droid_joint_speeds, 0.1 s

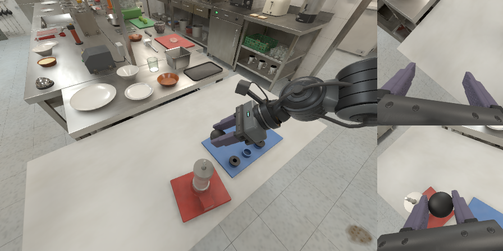R joints 134 78 -102 134 -61 21 -72, 417 -214 286, 41 54 -73, 80 -60 0, 46. L joints -1 117 18 105 -60 35 -105, 487 413 318, 44 -32 -84, -77 -62 -16, 94. Torso joints 337. Base. Camera 230 -33 617, 59 -28 -76, -43 -91 0

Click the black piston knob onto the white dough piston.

[0.04, -0.26, 0.24, 0.09, 0.17, 0.39, 0.06, 0.62, 0.01, 0.00, 0.00, 0.00, 0.00, 0.00, 0.00, 0.00, 0.000, 0.000, 0.000, 0.00]
